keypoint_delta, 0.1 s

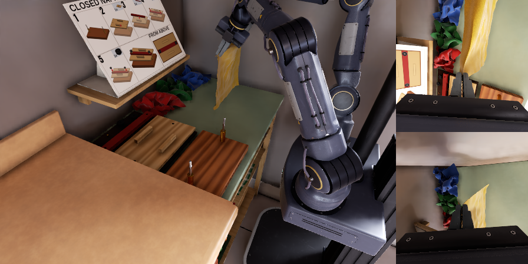R 211 373 1229, -42 88 21, 79 47 -40, 2. L 91 374 990, -38 88 28, 80 46 -38, 2. Base. Camera 680, 1 61 79, 100 -1 0

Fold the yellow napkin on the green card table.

R499520501508505496502500499 L499519504501501492507506489 B500500500
